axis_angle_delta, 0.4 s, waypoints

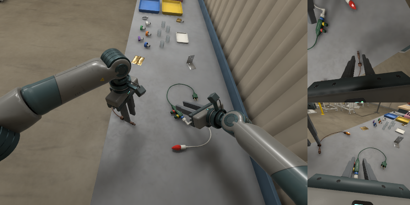R 748 -428 72, 65 46 -60, 57 -82 0, 31. L 682 -205 65, -6 -13 -99, -90 44 0, 28. Camera 342 -268 626, 60 -5 -80, 3 -100 8

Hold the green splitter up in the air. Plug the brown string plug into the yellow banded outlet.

right position: 0.2 0.3 -1.8
left position: 0.1 0.1 -1.8; rotation: 0.22 0.46 -0.86 0.1; gripper: 2.4
